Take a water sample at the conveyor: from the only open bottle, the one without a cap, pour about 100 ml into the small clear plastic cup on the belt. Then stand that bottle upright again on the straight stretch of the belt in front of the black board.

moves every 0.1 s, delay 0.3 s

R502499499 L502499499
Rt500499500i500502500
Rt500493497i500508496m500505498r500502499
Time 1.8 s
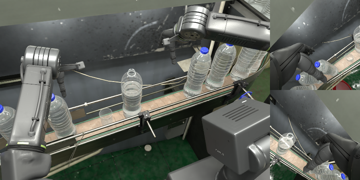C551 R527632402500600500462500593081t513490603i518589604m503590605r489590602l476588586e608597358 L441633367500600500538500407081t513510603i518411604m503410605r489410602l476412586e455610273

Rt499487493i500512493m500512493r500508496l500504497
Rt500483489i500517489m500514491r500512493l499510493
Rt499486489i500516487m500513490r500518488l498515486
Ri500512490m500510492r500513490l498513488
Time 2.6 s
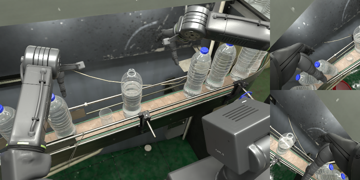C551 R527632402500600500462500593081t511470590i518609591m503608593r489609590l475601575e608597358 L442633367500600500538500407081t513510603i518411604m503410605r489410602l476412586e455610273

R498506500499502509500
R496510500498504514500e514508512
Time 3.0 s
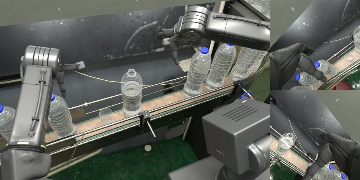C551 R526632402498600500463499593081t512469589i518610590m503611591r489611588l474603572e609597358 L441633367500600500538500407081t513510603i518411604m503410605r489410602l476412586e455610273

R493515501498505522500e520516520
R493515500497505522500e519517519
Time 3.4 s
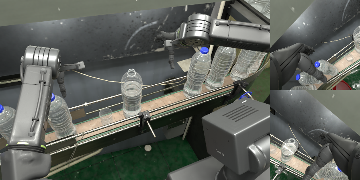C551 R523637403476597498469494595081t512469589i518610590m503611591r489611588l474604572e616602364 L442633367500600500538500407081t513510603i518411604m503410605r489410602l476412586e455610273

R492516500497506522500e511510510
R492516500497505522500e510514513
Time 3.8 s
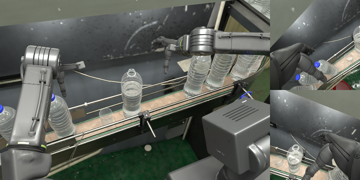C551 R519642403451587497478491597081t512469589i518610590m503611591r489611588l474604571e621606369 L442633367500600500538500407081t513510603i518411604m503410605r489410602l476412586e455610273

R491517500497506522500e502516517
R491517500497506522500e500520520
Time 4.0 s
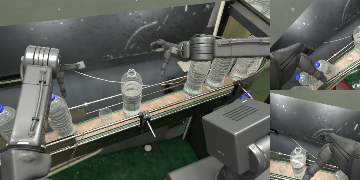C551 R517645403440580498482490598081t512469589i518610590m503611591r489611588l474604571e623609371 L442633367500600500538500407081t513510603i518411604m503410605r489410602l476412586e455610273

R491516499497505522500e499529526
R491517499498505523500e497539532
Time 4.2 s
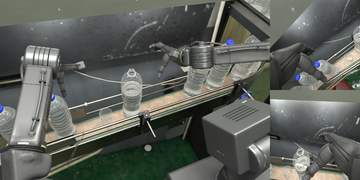C551 R514648404430571499487489599081t512469589i518610590m503611591r489611588l474604571e623612374 L442633367500600500538500407081t513510603i518411604m503410605r489410602l476412586e455610273

R490516500498506523500e495547535
R490518501497506523500e492553535
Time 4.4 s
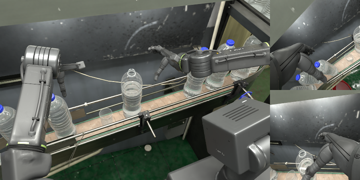C551 R512651404421562500492490599081t512469589i518610590m503611591r489611588l474604571e623616378 L442633367500600500538500407081t513510603i518411604m503410605r489410602l476412586e455610273

R491520501497505523500e490562533
R494529501497502522500e496581532
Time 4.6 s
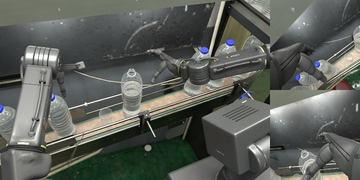C551 R510654404414551502496490599081t512469589i518610590m503611591r489611588l474604571e622623384 L442632367500600500538500407081t513510603i518411604m503410605r489410602l476412586e455610273

R498541502497499521500e502599526
R504551505497497518500e510606514 Le500500501
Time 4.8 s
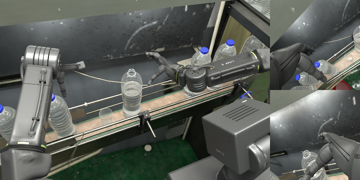C551 R508656404408539504501492600081t512469589i518610590m503611591r489611588l474604571e620633390 L442633367500600500538500407081t513510603i518411604m503410605r489410602l476412586e455610273

R507556506497495516500e516601501
R509555506497494513500e517592489
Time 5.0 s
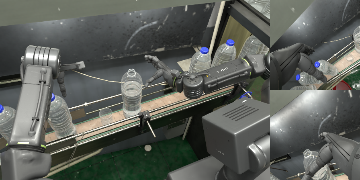C551 R506661404404527505503494600081t512469589i518610590m503611591r489611588l474604571e620649395 L441633367500600500538500407081t513510603i518411604m503410605r489410602l476412586e455610273

R508550505498494511500e516580482
R507543504498495509500e513568478
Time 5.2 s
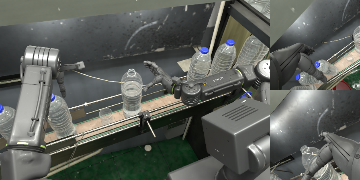C551 R507670405401516502501497600081t512469589i518610590m503611591r489611588l474604571e622667396 L441633367500600500538500407081t513510603i518411604m503410605r489410602l476412586e455610273

R506538503499496507500e510557477
R504528502499497505500e506541481
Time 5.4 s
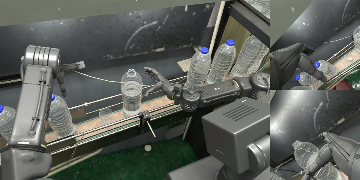C551 R508679406400509498498499600081t512469589i518610590m503611591r489611588l474604571e626682394 L442633367500600500538500407081t513510603i518411604m503410605r489410602l476412586e455610273

R503515501
hold
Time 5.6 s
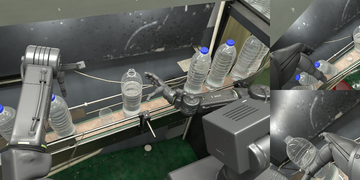C551 R509687407400503495495500600081t512469589i518610590m503611591r489611588l474604571e628692390 L442632367500600500538500407081t513510603i518411604m503410605r489410602l476412586e455610273

hold
hold
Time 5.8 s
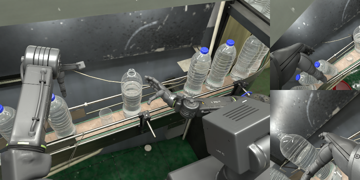C551 R510692407400501493493500600081t512469589i518610590m503611591r489611588l474604571e629697387 L442633367500600500538500407081t513510603i518411604m503410605r489410602l476412586e455610273

hold
hold
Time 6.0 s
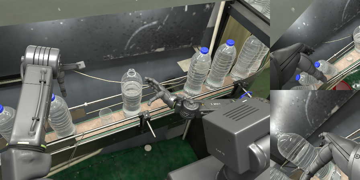C551 R510692407400500493493500600081t512469589i518610590m503611591r489611588l474604571e629698387 L442633367500600500538500407081t513510603i518411604m503410605r489410602l476412586e455610273

R501499499
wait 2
R494501498t500503503i500495504m500496503r500497503l501497503e492508499
R487504498i500497502m500499501r500495504e485516497
R480506498t500510507i500492505m500496502e478522495
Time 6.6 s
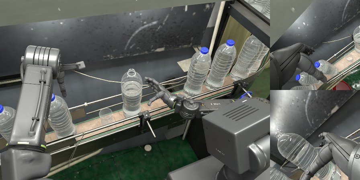C551 R510692407400500493493500600081t512469589i518610590m503611591r489611588l474604571e629698387 L442633367500600500538500407081t513510603i518411604m503410605r489410602l476412586e455610273

R477507498t500503502i500498501m500497502e475522494
R477506498t500506503i500495503e474521493
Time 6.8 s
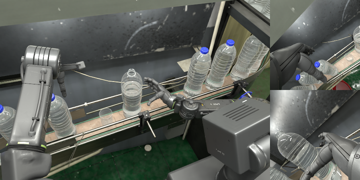C551 R508693407400500493493500600081t512471591i518607593m503609592r489608590l475601575e626700387 L442633367500600500538500407081t513510603i518411604m503410605r489410602l476412586e455610273

R479505498t500496497i500501499e476520492
R484502498t500501501i500498501e480516493
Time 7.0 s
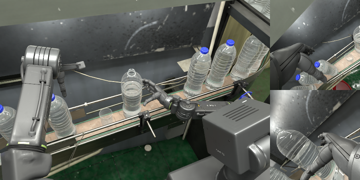C551 R503694407400500492492500600081t512476595i518604594m503607593r489606592l476600576e622704386 L442633367500600500538500407081t513510603i518411604m503410605r489410602l476412586e455610273

R487501499t500511506i500494503m500496501e484512494
R491500499t501500500i500501500m500500501e488509495
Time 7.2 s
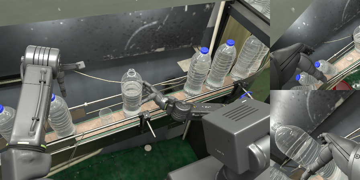C551 R499695407400500493493500600081t512476594i517603595m503606594r489606592l476600576e618707384 L442633367500600500538500407081t513510603i518411604m503410605r489410602l476412586e455610273

R494500499t500496497i500504498e491507496
hold
